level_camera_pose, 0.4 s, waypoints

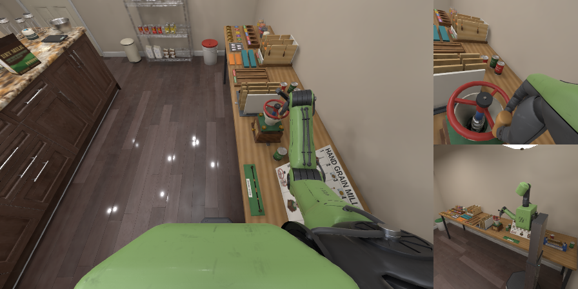R 336 532 531, -15 96 22, 74 -4 67, 8, tips 14 33 123, 15 68 124, 7 45 63, -10 43 56. Base. Head 0 58. Camera 803, 0 85 53, 100 0 0
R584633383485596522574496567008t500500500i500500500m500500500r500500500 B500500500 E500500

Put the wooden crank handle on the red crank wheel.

R584631383485597520574498567013t499496500i500504500
